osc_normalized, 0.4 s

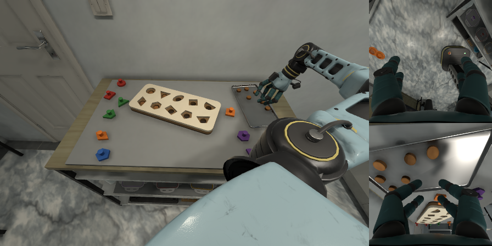R 240 -672 83, 28 27 -92, -69 72 0, 30, tips 18 -24 131, 19 23 131, -19 22 131, -19 -22 131. L 381 421 246, 0 0 -100, 0 -100 0, 112, tips 19 66 131, 19 -66 131, -19 -66 131, -19 66 131. Base. Head -43 51. Camera 107 -53 545, 46 -43 -78, -68 -73 0

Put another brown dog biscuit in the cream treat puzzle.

[-0.061, -0.052, -0.015, 0.000, 0.000, 0.000, 0.45, 0.000, 0.000, 0.000, 0.000, 0.000, 0.000, 0.000, 0.000, 0.000, 0.000, 0.000, 0.000, -0.001, -0.002, 0.001, 0.000, 0.000, 0.000, -1.00, 0.000, 0.000, 0.000, 0.000, 0.000, 0.000, 0.000, 0.000, 0.000, 0.000, 0.000, 0.000, 0.000, 0.000, 0.000, 0.000, 0.000]
